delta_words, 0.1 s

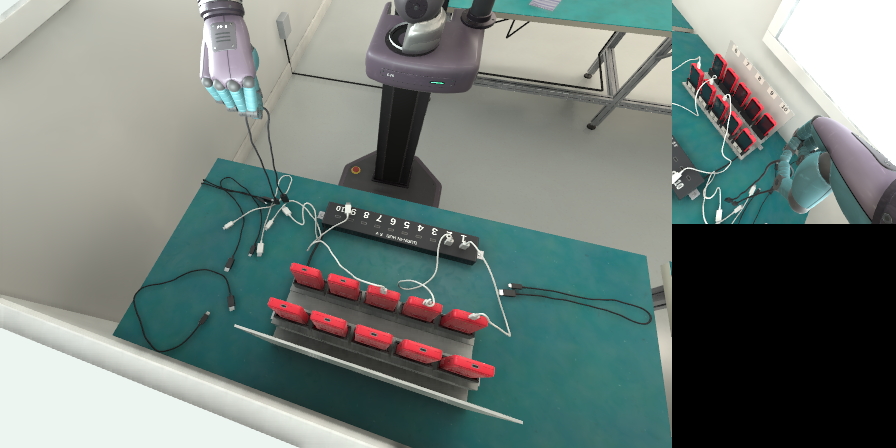R -149 364 391, 3 100 -9, 8 -9 -99, 0, tips 18 38 106, 20 48 107, 7 45 63, -10 43 56, -22 42 51. Base. Camera 754, -5 89 45, 100 6 0

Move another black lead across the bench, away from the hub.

R right 3 up 1 tipaway 0 open 1t501508496i502491494m500500501r500500500l500500500 B507485500
